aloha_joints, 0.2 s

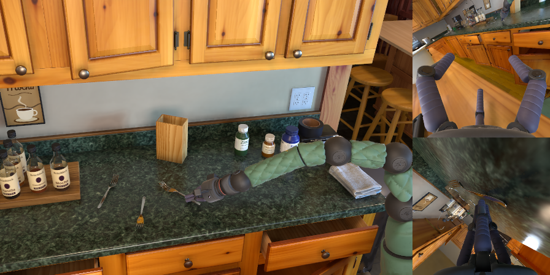R joints 67 2 58 45 -83 14 174, 278 -903 22, 15 -80 -58, -10 57 -81, 2. L joints 15 18 22 101 66 78 44, 486 68 136, 6 -100 -7, -99 -7 11, 102. Torso joints 151. Camera 1432 -213 1133, -75 -41 -53, -50 86 4
[0.268, 0.321, 0.377, 1.764, 1.152, 1.369, 0.764, 1.00, 1.164, 0.027, 1.017, 0.781, -1.453, 0.241, 3.028, 0.02, 0.151]

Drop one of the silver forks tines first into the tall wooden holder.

[0.269, 0.321, 0.376, 1.764, 1.151, 1.370, 0.765, 1.00, 1.096, -0.095, 1.203, 0.660, -1.380, 0.450, 3.050, 0.39, 0.150]
